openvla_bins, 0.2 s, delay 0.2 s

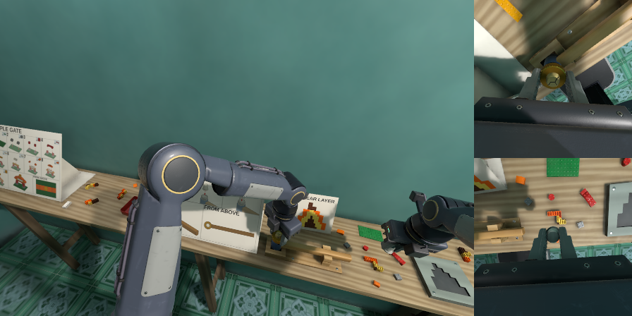R 440 253 562, 7 62 78, 97 15 -20, 19. L 136 258 651, 0 80 60, 53 51 -68, 39. Base. Camera 681, 0 -80 -60

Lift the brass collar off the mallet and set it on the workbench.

128 128 128 128 128 128 0 128 128 128 129 59 77 0 128 128 128
